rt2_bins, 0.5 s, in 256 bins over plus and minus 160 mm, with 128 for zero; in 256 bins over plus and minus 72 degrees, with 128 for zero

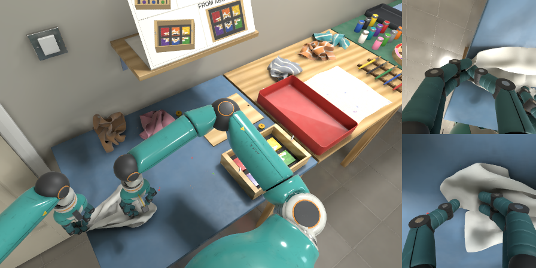R 434 68 19, -1 0 -100, 0 100 0, 30, tips 0 -24 145, 12 23 147, -12 24 147. L 464 241 46, 0 1 -100, 30 -96 -1, 0, tips 0 5 145, 12 -3 146, -12 -5 147. Base. Camera 33 137 862, 50 -38 -78, -56 -82 3

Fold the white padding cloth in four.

0 128 129 126 128 128 128 225 128 133 128 128 123 128 128 123 128 128 128 128 128 128 128 254 128 128 128 128 128 128 128 128 128 128 128 128
